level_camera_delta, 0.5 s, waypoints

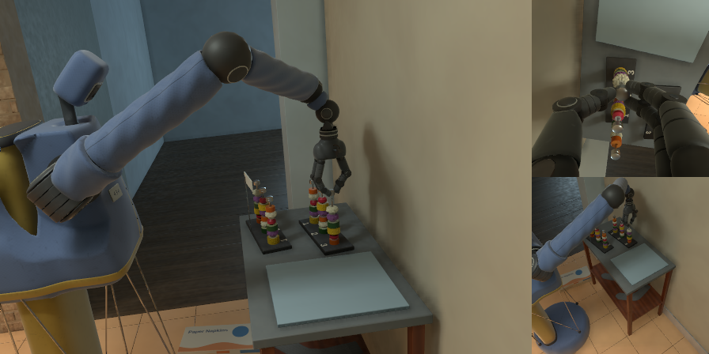R 176 514 1404, 0 100 -1, -97 0 -24, 13, tips 0 -18 175, 15 17 177, -15 18 177. Base. Camera 736, -3 31 95, 100 9 0

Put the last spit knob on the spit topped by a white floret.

R501509501500500500487t500510496i500492497m500493497 B500500500
